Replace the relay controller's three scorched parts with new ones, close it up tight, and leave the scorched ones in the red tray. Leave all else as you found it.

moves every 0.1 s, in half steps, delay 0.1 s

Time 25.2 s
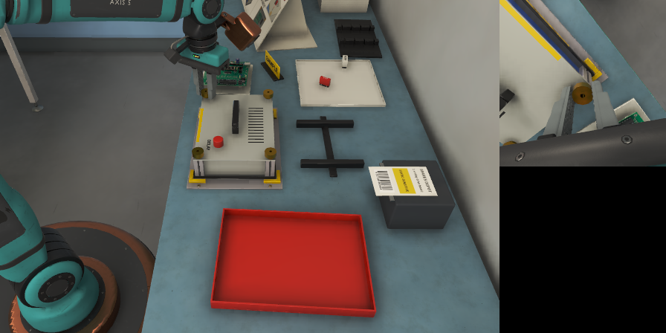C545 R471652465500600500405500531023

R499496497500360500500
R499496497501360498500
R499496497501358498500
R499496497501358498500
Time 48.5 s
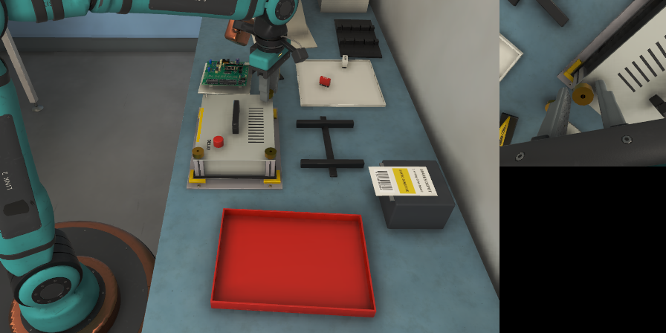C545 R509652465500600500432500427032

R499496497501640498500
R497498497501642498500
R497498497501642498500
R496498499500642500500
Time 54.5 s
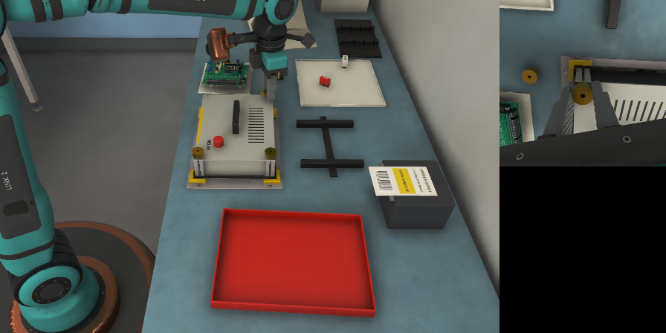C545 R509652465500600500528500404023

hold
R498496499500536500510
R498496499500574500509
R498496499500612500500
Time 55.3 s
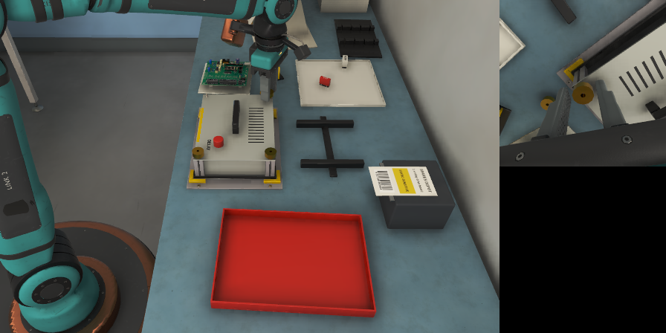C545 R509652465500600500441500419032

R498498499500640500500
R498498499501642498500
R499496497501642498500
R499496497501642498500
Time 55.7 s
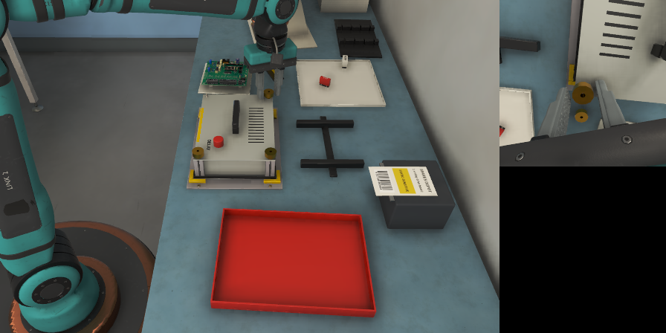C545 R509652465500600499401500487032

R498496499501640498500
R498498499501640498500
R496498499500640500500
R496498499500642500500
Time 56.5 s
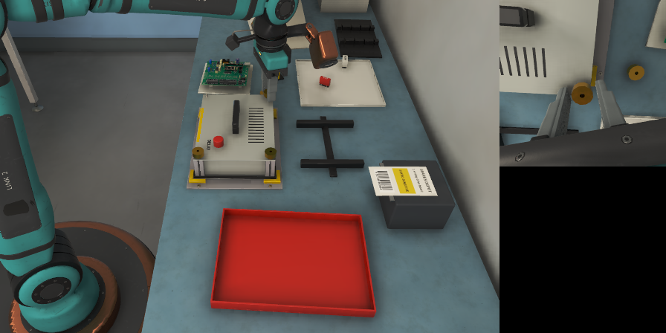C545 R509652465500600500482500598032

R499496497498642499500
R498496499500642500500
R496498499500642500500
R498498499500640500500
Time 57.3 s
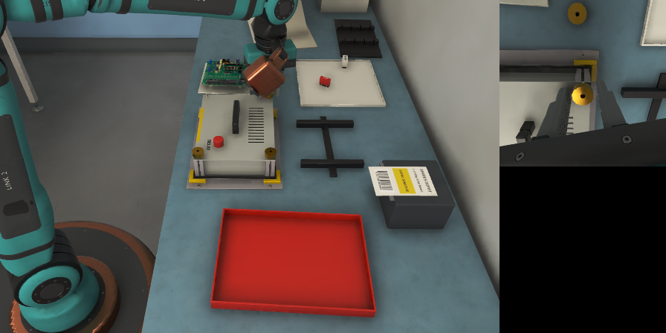C545 R509652465500600500600500503032

R498498499499640502500
R498498499500614500500
R498496499500568500500
hold
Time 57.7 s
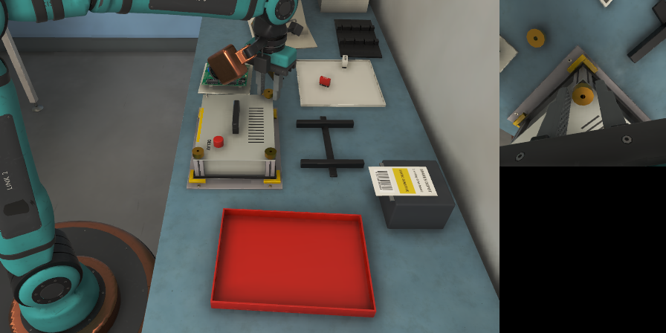C545 R509653465500600500579500439032

hold
hold
R496498499500494500468
R496498499500466500500
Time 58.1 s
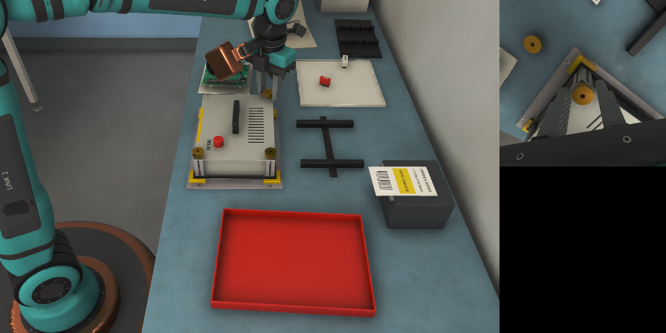C545 R509652465500600500578500437028

R497498497500430500500
R497498497500392500500
R497498497500372500500
R497498497500362500500
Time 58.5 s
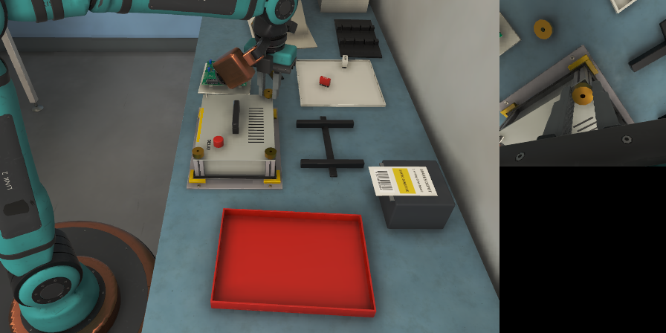C545 R509652465500600500598500482024

R499498497500358500500
R499498497500358500500
R499498497500358500500
R499498497500358500500
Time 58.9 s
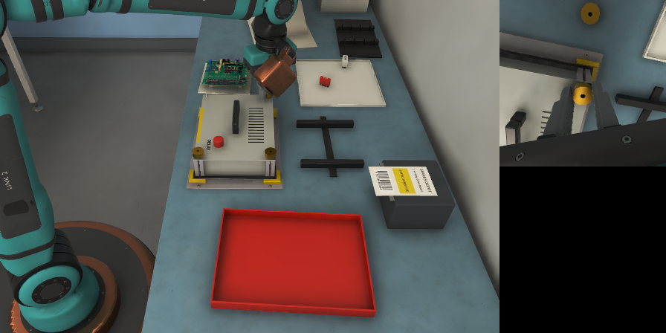C545 R509652465500600500581500559024

R499498497500358500500
R499498497500358500500
R499498497500358500500
R499498497500358500500
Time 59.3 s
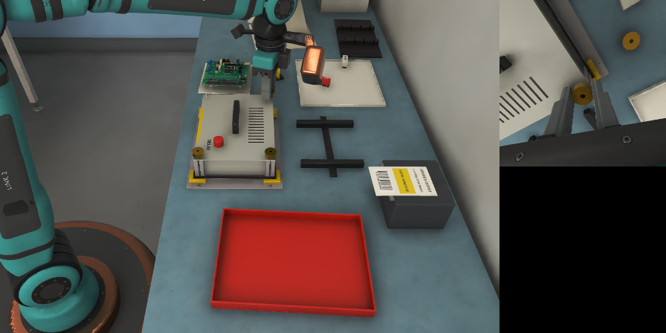C545 R509652465500600500513500599024

R499498497500358500500
R499498497500360500500
R498498499500360500500
R498498499500360500500
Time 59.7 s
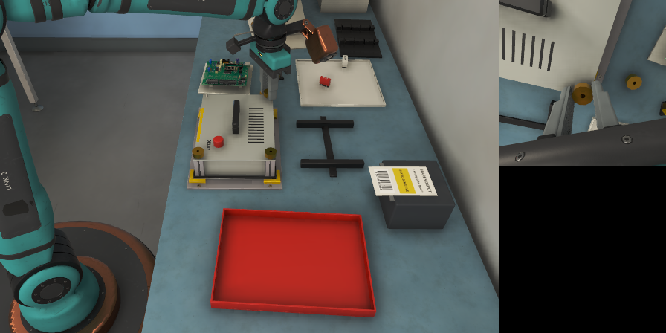C545 R509652465500600500445500584024

R498498499500358500500
R498496499500358500500
R498496499500358500500
R498496499500360500500
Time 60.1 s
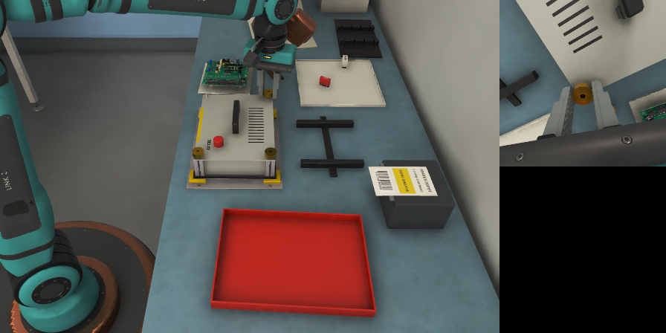C545 R509652465500600500400500508024

R498496499500360500500
R498496499500358500500
R498496499500358500500
R498496499500358500500
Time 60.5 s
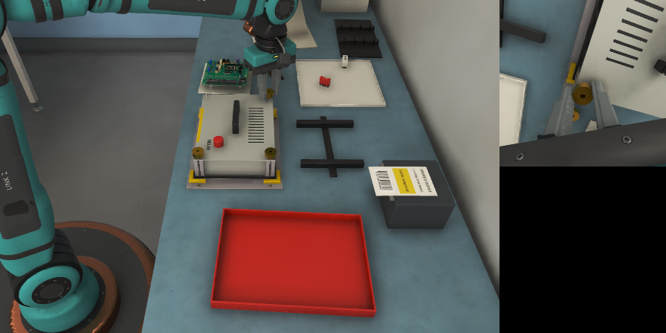C545 R509652465500600500426500433024

R498496499500360500500
R498496499500360500500
R496496499500360500500
R496496499500386500500
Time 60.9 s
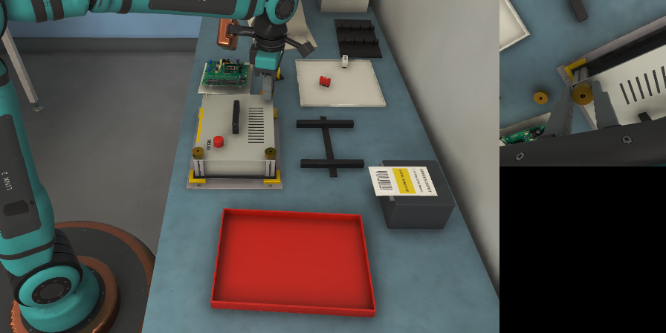C545 R509652465500600500497500400024

R496496499500430500500
hold
hold
hold
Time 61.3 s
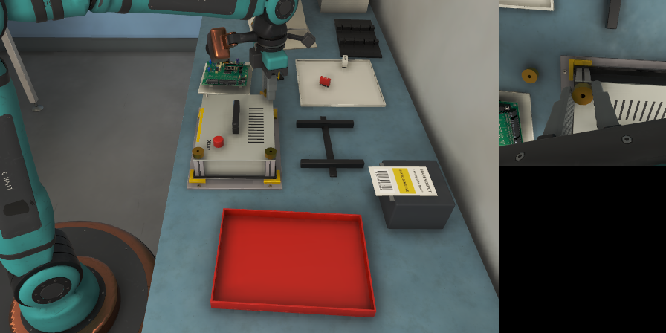C545 R509652465500600500528500404024

R496496499500506500510
R496496499500536500509
R498498499500572500500
R499498497500608500500
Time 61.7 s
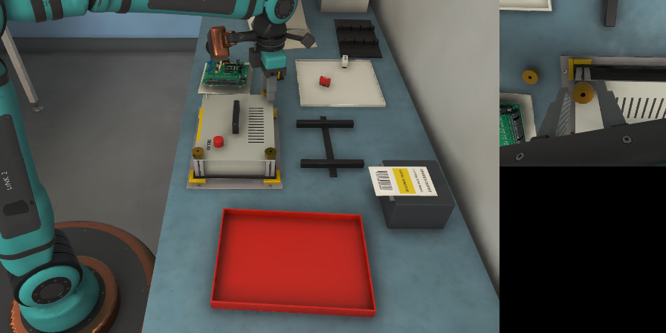C545 R509652465500600500513500401033

R499498497500628500500
R499496497500638500500
R499496497501640498500
R498498499501642498500
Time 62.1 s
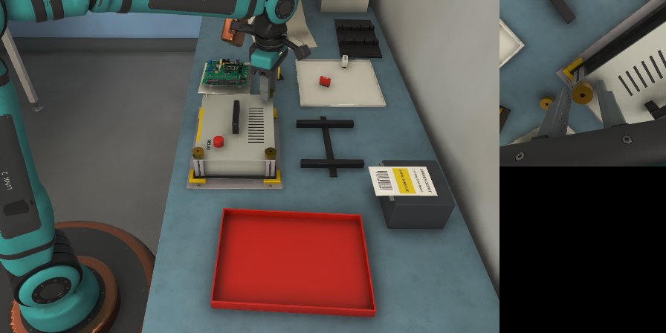C545 R509652465500600500450499414033

R498498499501642498500
R498498499501642498500
R499498497500640500500
R499498497500640500500
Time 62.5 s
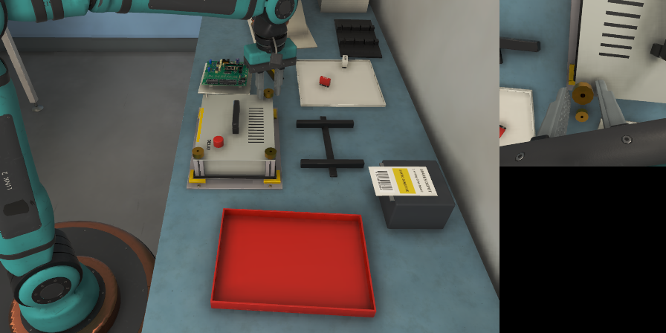C545 R509652465500600500403500478033

R496496499500640500500
R498496499501640498500
R496496499501640498500
R498498499501642498500
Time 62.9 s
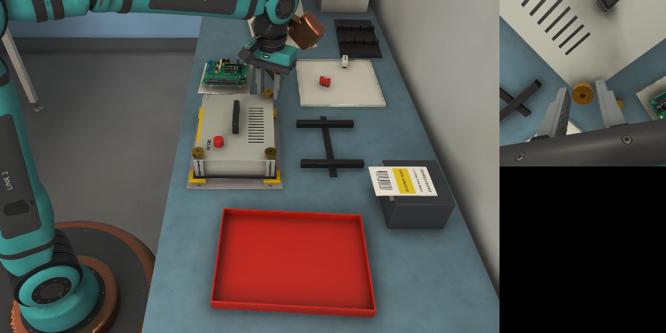C545 R509652465500600500422500563033

R498498499500642500500
R498498499498642499500
R499496497498640499500
R499496497498640499500
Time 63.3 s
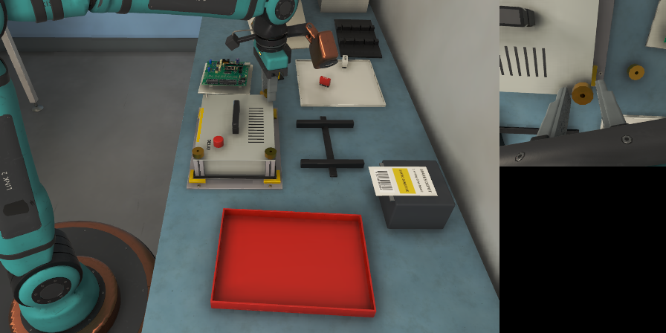C545 R509652465500600500483500598033

R498496499500640500500
R498498499500642500500
R498498499500642500500
R496498499500642500500
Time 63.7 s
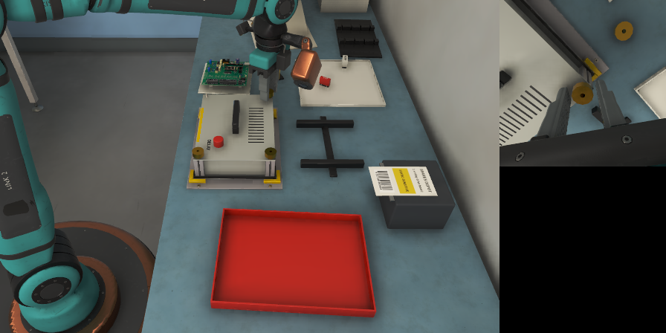C545 R509652465500600500567500574033

R498496499500640500500
R498496499500640500500
R499496497499640502500
R499498497499642502500
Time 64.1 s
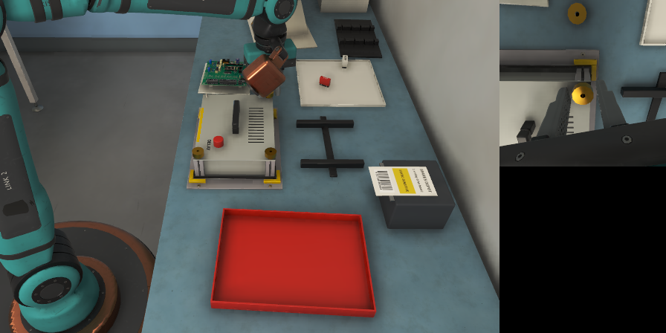C545 R509652465500600500600500502033

R499498497500640500500
R498498499500612500500
R496498499500568500500
hold
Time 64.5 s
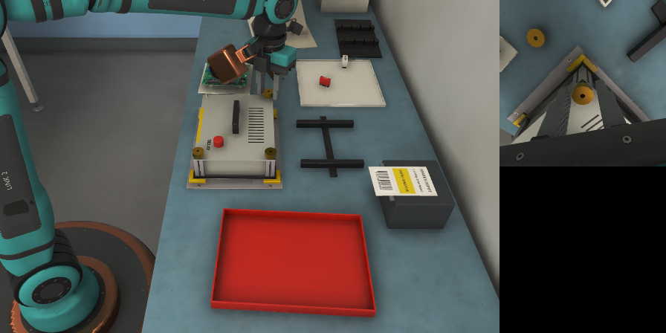C545 R509652465500600500579500439033

hold
hold
R498496499502494501468
R498496499500464500500
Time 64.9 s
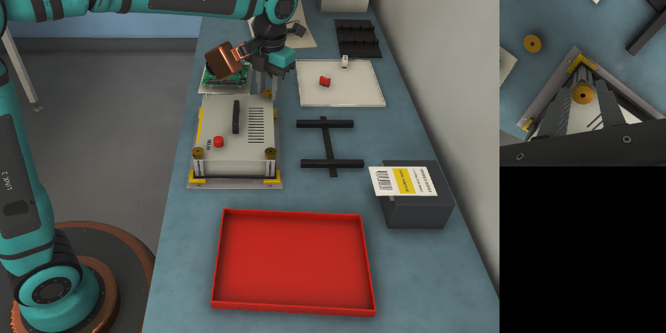C545 R509652465500600500578500437026

R499496497500428500500
R499496497500394500500
R499496497500374500500
R499496497500364500500
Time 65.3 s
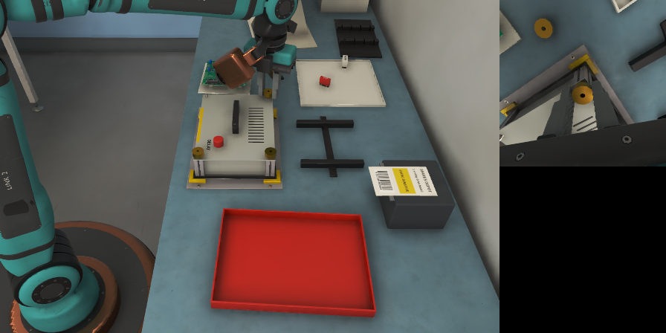C545 R509652465500600500598500482024

R498496499500360500500
R498496499500358500500
R498496499500358500500
R498496499500358500500
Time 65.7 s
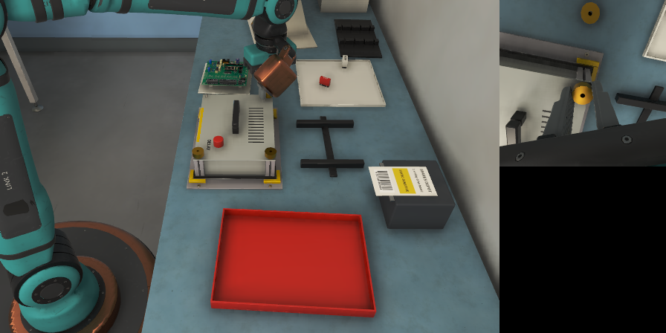C545 R509652465500600500581500559024

R499496497500360500500
R499496497500360500500
R499496497500360500500
R499496497500358500500
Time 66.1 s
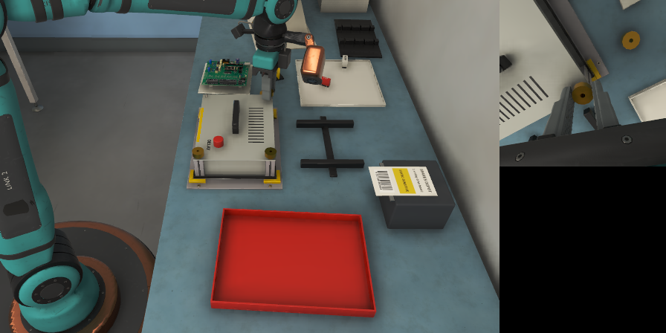C545 R509652465500600500513500599024

R499496497500358500500
R499496497500358500500
R499496497500358500500
R499496497500360500500
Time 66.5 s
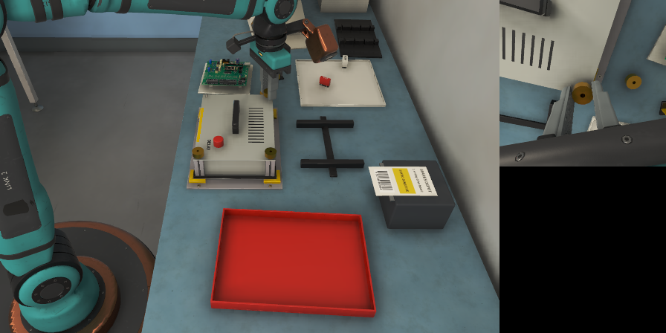C545 R509652465500600500437500578024

R499496497500360500500
R499496497500360500500
R499496497500358500500
R499496497500358500500
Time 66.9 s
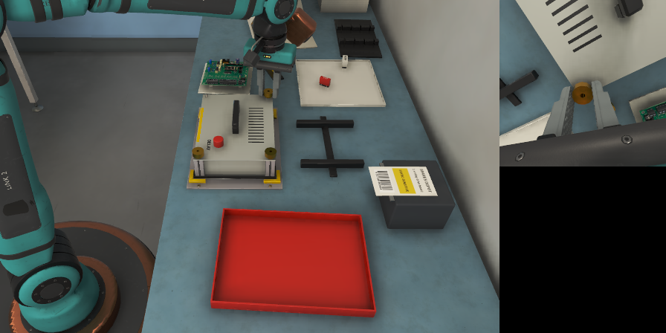C545 R509652465500600500400500508024

R499496497500358500500
R499496497500360500500
R499496497500360500500
R499496497500360500500
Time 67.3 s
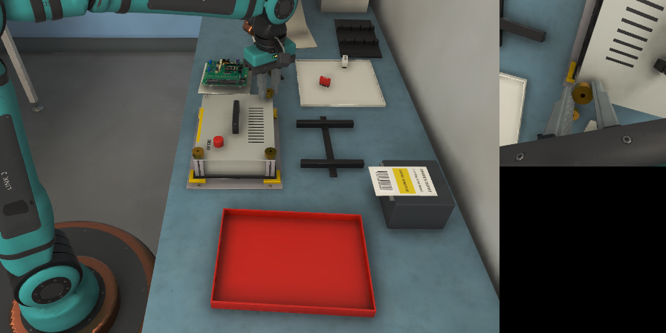C545 R509652465500600500426500433024

R499496497500358500500
R499496497500358500500
R499496497500358500500
R499496497500388500500
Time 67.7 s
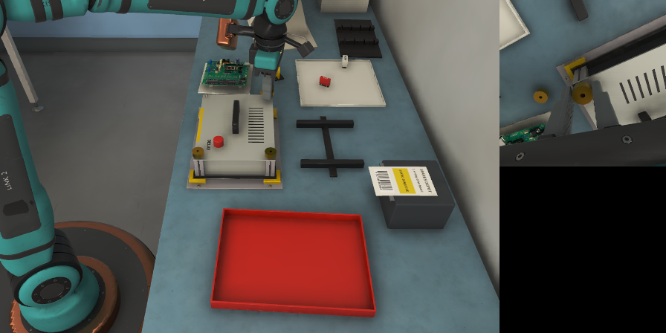C545 R509652465500600500488500401024

R501496498500432500500
R501496498500472500500
hold
hold
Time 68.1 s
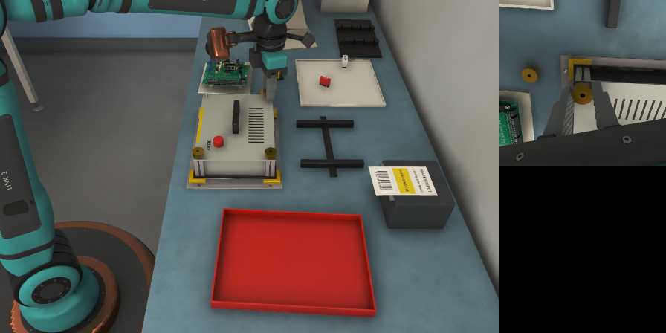C545 R509652465500600500528500404024

hold
R499496497500536500510
R499496497500574500509
R499496497500612500500
R498496499501630498500
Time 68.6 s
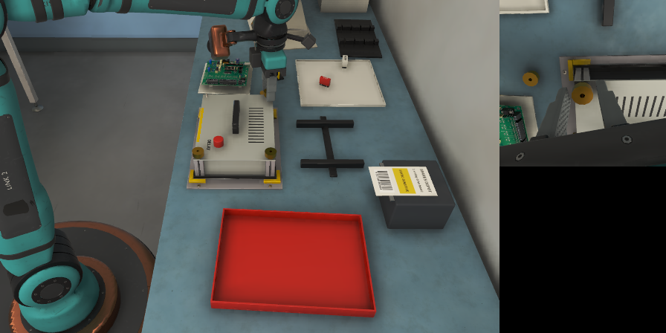C545 R509652465500600500505500400033

R498498499501638498500
R498498499501640498500
R498498499500640500500
R498496499500640500500
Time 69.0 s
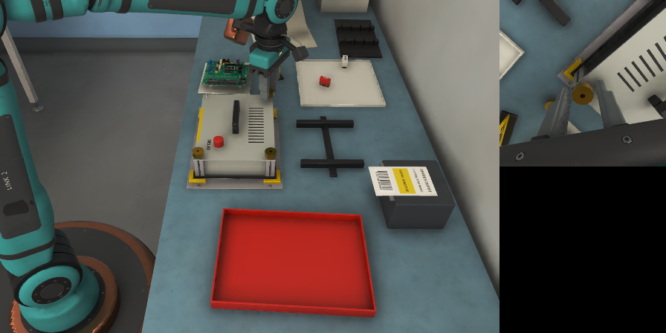C545 R509652465500600500441500419033

R498496499500642500500
R497496497501642498500
R497498497501642498500
R497498497501640498500
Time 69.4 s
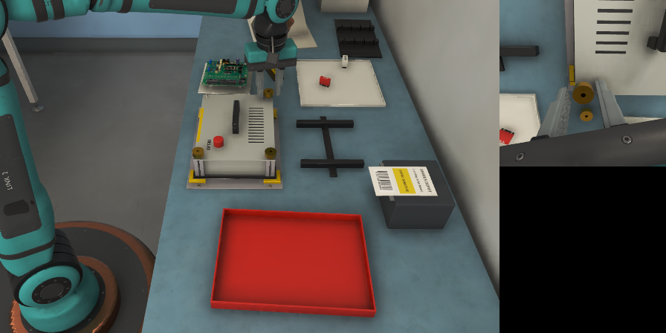C545 R509652465500600500400500497033

R498498499500640500500
R498496499500640500500
R498496499500642500500
R498496499501642498500
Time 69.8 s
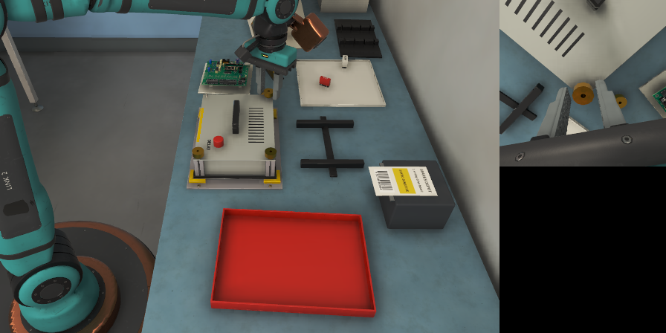C545 R509652465499600500429500571033

R498498499499642497500
R498498499498640499500
R498498499500640500500
R498498499500640500500
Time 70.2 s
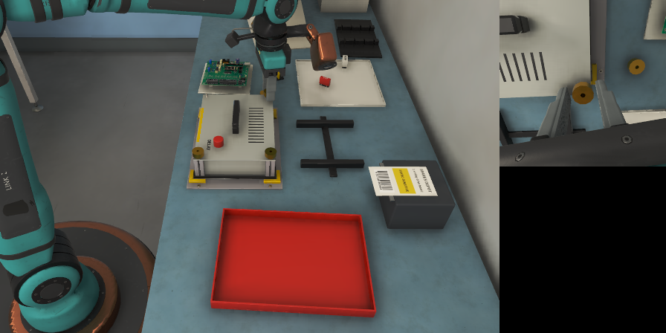C545 R509652465500600500503500600033

R499496497500640500500
R497496497500642500500
R499496497500642500500
R498498499500642500500
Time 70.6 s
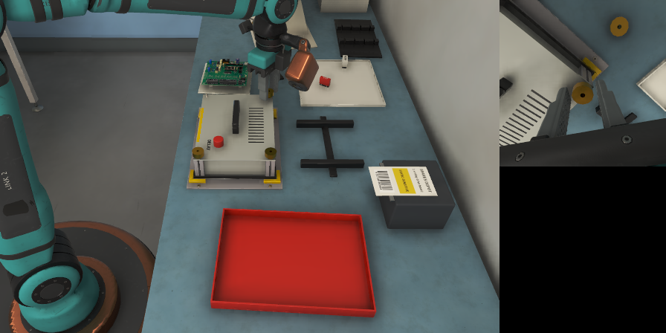C545 R509652465500600500574500567033

R498498499499640502500
R498498499499640502500
R498496499499640502500
R498496499500640500500
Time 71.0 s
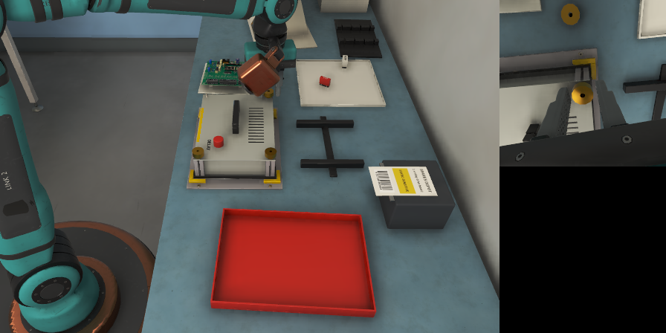C545 R509652465500600500600500492033

R498498499500612500500
R499498497500570500500
hold
hold
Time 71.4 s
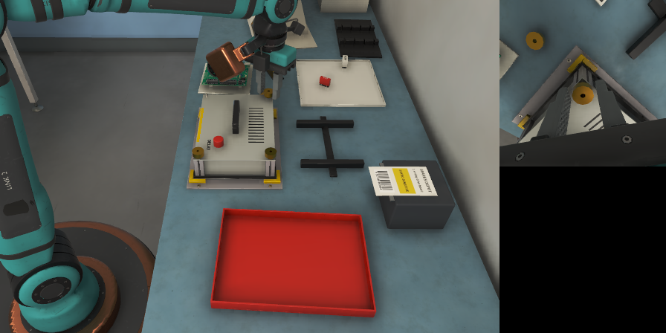C545 R509652465500600500579500439033

hold
R496498499502494501468
R496496499502464501500
R498496499500428500500
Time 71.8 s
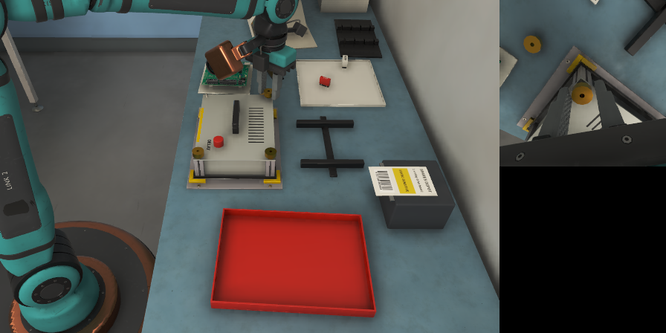C545 R509652465500600500578500437023

R498496499500390500500
R498496499500370500500
R498496499500358500500
R498496499500356500500
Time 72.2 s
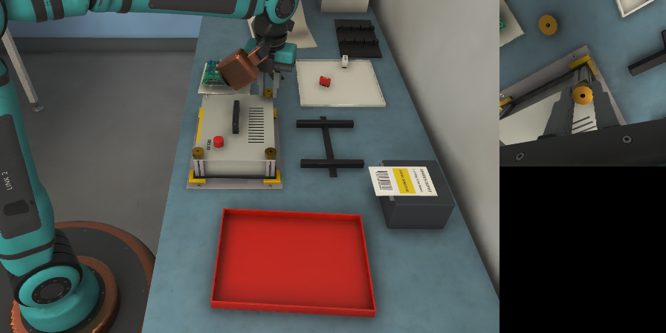C545 R509652465500600500600500493023

R498494499500354500500
R498494499502354501500
R499494497502354501500
R499494497500356500500
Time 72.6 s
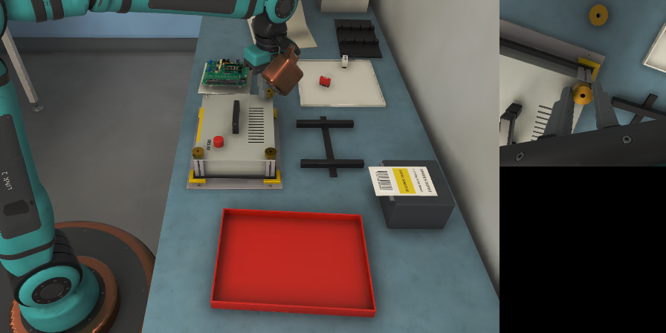C545 R509652465500600500579500561023

R499494497500356500500
R498494499500354500500
R498492499500354500500
R498492499500354500500
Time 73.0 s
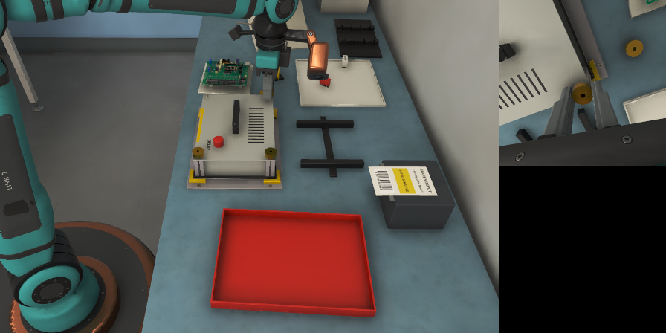C545 R509652465500600500497500600023

R498492499500356500500
R498492499500354500500
R499496497502354501500
R499498497502354501500
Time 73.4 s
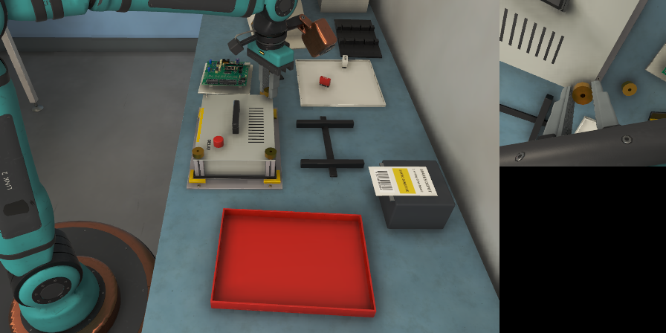C545 R509651465500600499431501572023

R499496497502370501500
R498496499502410501500
R498496499
hold
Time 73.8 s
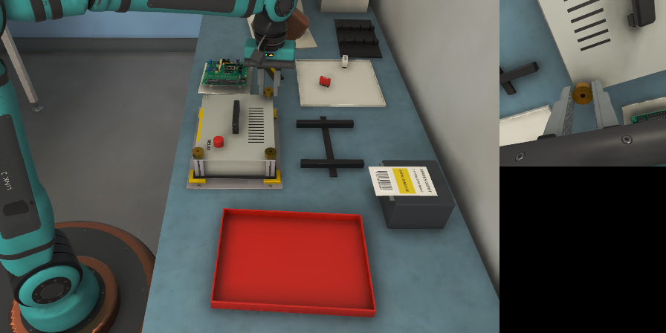C545 R509651465500600500400500502023

hold
hold
R505478517500530500500
R516460538500560500500
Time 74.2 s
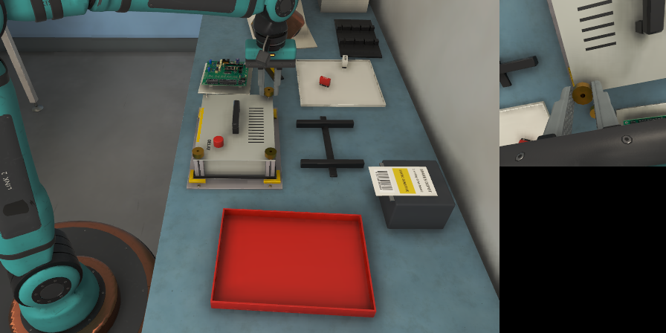C545 R509651465500600500400500502023

R532458575501594498500
R544474601501610498500
R548502613500618500500
R547528611500622500500
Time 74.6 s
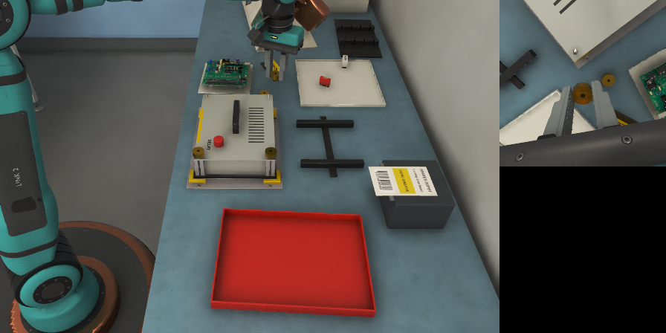C545 R516646480500600500417500556023

R535560585500622500500
R523580559501624498500
R513588530501622498500
R503582514501620498500
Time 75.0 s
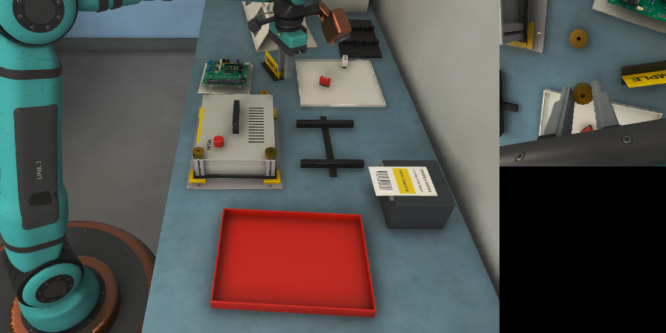C545 R521658492500600500474500596023

R501566504500606500500
R498548499500586500500
R498526499500554500500
hold
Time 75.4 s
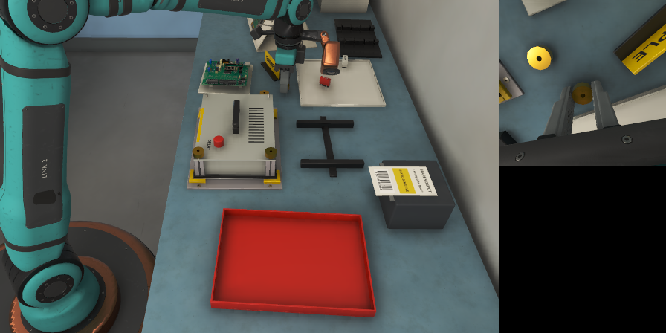C545 R521667492500600500523500597023

R498500499
hold
hold
R499498497500500500519
hold
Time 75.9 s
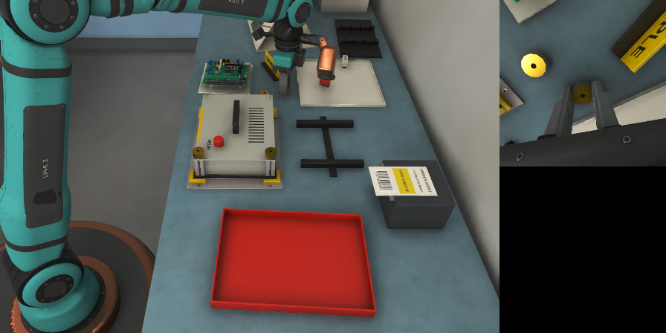C545 R521668492500600500530500595025

hold
hold
R498496499
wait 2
R497462497500514500500
R496426492500530500500
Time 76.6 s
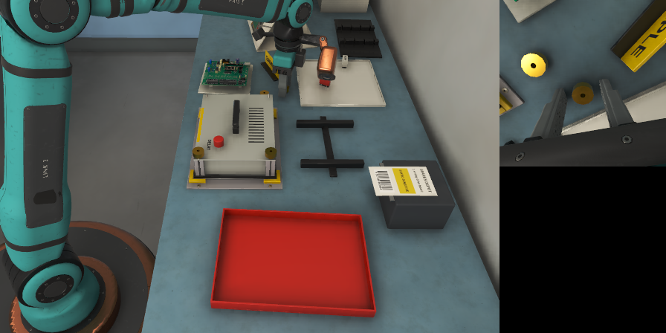C545 R521668492500600500530500595042

R494390476500554500500
R490380456500572500500
R488388428500584500500
R482404402500590500500
